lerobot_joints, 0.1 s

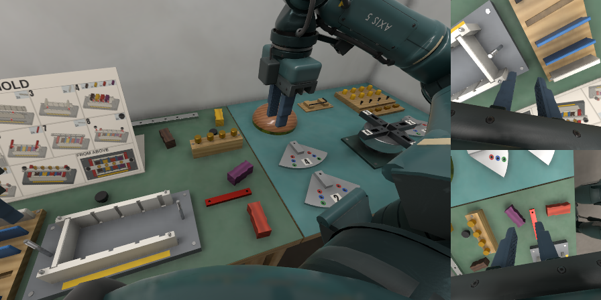R joints 100 75 -71 124 -71 112 -21, 327 -312 239, 0 0 -100, -96 27 0, 29. L joints 115 41 -120 99 -72 75 -6, 474 206 125, 0 -1 -100, 83 56 -1, 30. Torso joints 393. Base. Camera 99 -44 465, 61 -39 -69, -53 -85 0
{"right_j1.pos": 99.5, "right_j2.pos": 74.6, "right_j3.pos": -70.8, "right_j4.pos": 124.1, "right_j5.pos": -71.1, "right_j6.pos": 111.8, "right_j7.pos": -21.0, "right_grip.pos": 26, "left_j1.pos": 115.5, "left_j2.pos": 41.5, "left_j3.pos": -119.9, "left_j4.pos": 99.3, "left_j5.pos": -72.4, "left_j6.pos": 75.0, "left_j7.pos": -5.6, "left_grip.pos": 27, "t1.pos": 392.7, "forward.pos": 0.0, "left.pos": 0.0, "turn_left.pos": 0.0}

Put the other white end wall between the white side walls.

{"right_j1.pos": 99.5, "right_j2.pos": 74.5, "right_j3.pos": -70.8, "right_j4.pos": 124.1, "right_j5.pos": -71.0, "right_j6.pos": 111.9, "right_j7.pos": -20.9, "right_grip.pos": 26, "left_j1.pos": 112.3, "left_j2.pos": 41.7, "left_j3.pos": -118.5, "left_j4.pos": 91.5, "left_j5.pos": -73.1, "left_j6.pos": 76.3, "left_j7.pos": -31.2, "left_grip.pos": 27, "t1.pos": 392.0, "forward.pos": -0.1, "left.pos": 0.2, "turn_left.pos": 0.0}
